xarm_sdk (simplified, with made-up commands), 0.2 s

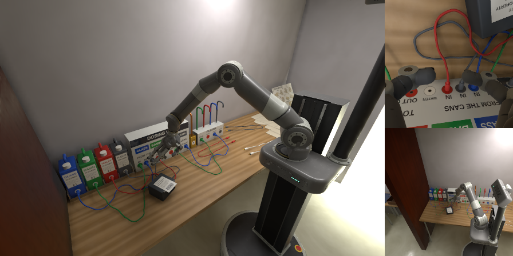R 423 -543 141, 16 -12 -98, 99 1 16, 38, tips 0 -32 158, 30 125 157, 0 30 160, -30 124 157. Base. Camera 816 269 841, -51 -71 -48, -81 59 -1
arm.set_servo_cartesian([423.2, -542.6, 141.1, 170.6, 6.8, 89.5])
arm.set_gripper_position(212)
arm.move_thumb(0.0, -31.7, 157.8)
arm.move_index(30.3, 125.0, 156.7)
arm.move_middle(0.0, 29.6, 159.8)
arm.move_ring(-30.3, 124.4, 157.2)
base.move(0.0, 0.0, 0.0)

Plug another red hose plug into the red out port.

arm.set_servo_cartesian([423.4, -539.5, 142.9, 171.9, 5.9, 89.2])
arm.move_thumb(0.0, -32.3, 158.0)
arm.move_index(30.3, 125.0, 156.8)
arm.move_middle(0.0, 29.4, 159.7)
arm.move_ring(-30.3, 124.2, 157.9)
